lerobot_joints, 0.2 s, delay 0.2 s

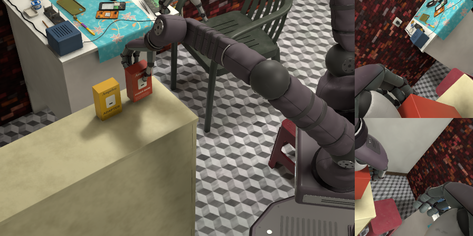R joints -15 4 6 103 -39 49 34, 583 -193 215, 0 0 -100, 100 0 0, 114, tips 15 -24 137, 21 109 141, 4 109 141, -13 110 136, -28 111 118. L joints -7 39 33 86 -61 42 13, 706 -33 102, 18 18 -97, -71 71 0, 35, tips 15 -15 140, 21 -64 141, 4 -64 141, -13 -64 135, -27 -63 121. Torso joints 492. Camera 350 1376 1319, 12 -70 -70, -99 -15 -1
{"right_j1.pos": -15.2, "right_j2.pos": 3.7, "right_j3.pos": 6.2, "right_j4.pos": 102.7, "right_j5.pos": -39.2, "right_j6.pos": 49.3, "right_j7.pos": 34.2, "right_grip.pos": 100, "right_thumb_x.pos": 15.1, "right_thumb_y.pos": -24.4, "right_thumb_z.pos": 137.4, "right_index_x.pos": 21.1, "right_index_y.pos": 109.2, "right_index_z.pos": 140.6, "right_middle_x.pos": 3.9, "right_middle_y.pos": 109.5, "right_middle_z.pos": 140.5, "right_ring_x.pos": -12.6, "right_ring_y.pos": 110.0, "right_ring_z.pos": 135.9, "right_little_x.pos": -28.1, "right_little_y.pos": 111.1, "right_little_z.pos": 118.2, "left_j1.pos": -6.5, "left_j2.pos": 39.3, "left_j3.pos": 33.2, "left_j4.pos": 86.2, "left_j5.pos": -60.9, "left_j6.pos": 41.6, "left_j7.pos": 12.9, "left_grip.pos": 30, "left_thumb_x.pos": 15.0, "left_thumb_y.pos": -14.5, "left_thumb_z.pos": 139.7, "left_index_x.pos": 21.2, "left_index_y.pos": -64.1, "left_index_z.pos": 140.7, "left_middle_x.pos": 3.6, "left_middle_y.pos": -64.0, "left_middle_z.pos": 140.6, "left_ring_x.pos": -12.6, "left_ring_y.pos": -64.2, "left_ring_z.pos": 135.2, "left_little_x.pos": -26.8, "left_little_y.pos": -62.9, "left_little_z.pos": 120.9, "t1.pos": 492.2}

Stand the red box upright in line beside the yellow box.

{"right_j1.pos": -15.2, "right_j2.pos": 3.7, "right_j3.pos": 6.2, "right_j4.pos": 102.7, "right_j5.pos": -39.2, "right_j6.pos": 49.3, "right_j7.pos": 34.2, "right_grip.pos": 100, "right_thumb_x.pos": 15.1, "right_thumb_y.pos": -24.4, "right_thumb_z.pos": 137.4, "right_index_x.pos": 21.1, "right_index_y.pos": 109.2, "right_index_z.pos": 140.6, "right_middle_x.pos": 3.9, "right_middle_y.pos": 109.5, "right_middle_z.pos": 140.5, "right_ring_x.pos": -12.6, "right_ring_y.pos": 110.0, "right_ring_z.pos": 135.9, "right_little_x.pos": -28.1, "right_little_y.pos": 111.1, "right_little_z.pos": 118.2, "left_j1.pos": -6.2, "left_j2.pos": 39.8, "left_j3.pos": 33.1, "left_j4.pos": 86.8, "left_j5.pos": -61.2, "left_j6.pos": 41.1, "left_j7.pos": 11.6, "left_grip.pos": 17, "left_thumb_x.pos": 13.8, "left_thumb_y.pos": -30.5, "left_thumb_z.pos": 136.8, "left_index_x.pos": 20.7, "left_index_y.pos": -55.0, "left_index_z.pos": 138.0, "left_middle_x.pos": 3.8, "left_middle_y.pos": -59.5, "left_middle_z.pos": 139.0, "left_ring_x.pos": -12.6, "left_ring_y.pos": -63.8, "left_ring_z.pos": 135.0, "left_little_x.pos": -27.1, "left_little_y.pos": -61.7, "left_little_z.pos": 120.6, "t1.pos": 492.3}
